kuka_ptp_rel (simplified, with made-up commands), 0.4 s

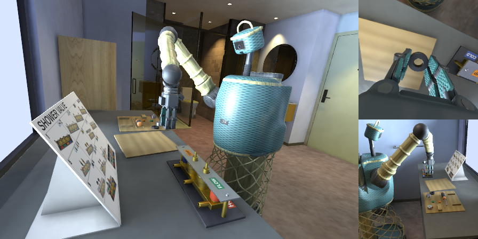R joints 141 20 47 115 -49 -60 75, 609 -11 124, -1 -1 -100, 18 98 -1, 43. Torso joints 496. Base. Camera 1075 663 364, -60 -76 -25, -80 60 9

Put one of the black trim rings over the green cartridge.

PTP_REL {A1 -3.46, A2 -10.24, A3 4.79, A4 -10.40, A5 4.31, A6 -1.82, A7 2.17}
GRIP(40.3)
